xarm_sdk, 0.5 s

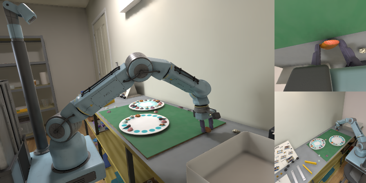R 642 -256 870, -2 -14 -99, 100 -4 -1, 45. Camera 58 -699 1221, 46 86 -20, 87 -49 -9
arm.set_servo_cartesian([642.2, -255.9, 870.3, -179.3, 8.3, 88.0])
arm.set_gripper_position(534)

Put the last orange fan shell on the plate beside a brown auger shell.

arm.set_servo_cartesian([620.1, -171.5, 911.1, -179.1, 13.1, 89.1])
arm.set_gripper_position(419)
